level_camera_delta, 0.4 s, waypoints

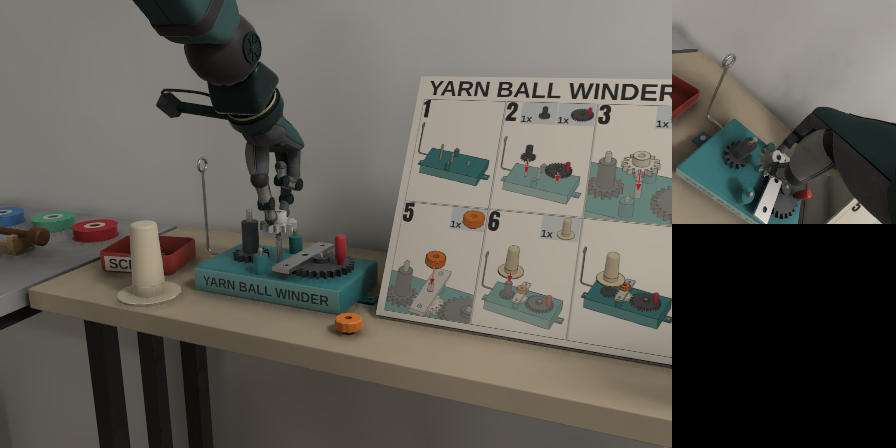R -77 218 842, 1 100 4, 45 -4 89, 8, tips 15 30 124, 15 61 125, 7 45 62. Base. Camera 1062, 0 27 96, 100 2 0

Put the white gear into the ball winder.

R500511500500500500492t501509498i501491497m500500500 B500500500
